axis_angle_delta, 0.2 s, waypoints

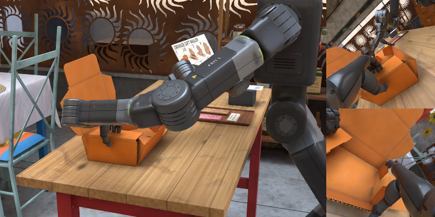R 444 -29 69, 13 -1 -99, 99 -8 13, 96, tips 15 -37 106, 21 130 107, 4 131 108, -13 130 105, -31 125 84. L 481 200 85, -2 -46 -89, 7 89 -46, 44, tips 15 -16 124, 21 -76 125, 4 -74 125, -13 -77 122, -28 -79 109. Base. Camera -69 1402 574, 29 -91 -29, -95 -31 0

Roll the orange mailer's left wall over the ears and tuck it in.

right position: 0.1 0.0 -0.2; rotation: 0.00 0.98 0.19 0.2; thumb: 0.0 0.1 0.1; index: 0.0 0.0 0.0; middle: 0.0 -0.1 0.1; ring: 0.0 -0.1 0.0; little: 0.0 0.0 -0.1
left position: -0.1 0.0 -0.2; rotation: 0.93 -0.37 0.01 0.4; gripper: 4.3; thumb: 0.0 0.0 0.0; index: 0.0 0.0 0.0; middle: 0.0 0.1 0.1; ring: 0.0 0.0 0.0; little: 0.0 0.0 0.0
base: 0.0 0.0 0.0
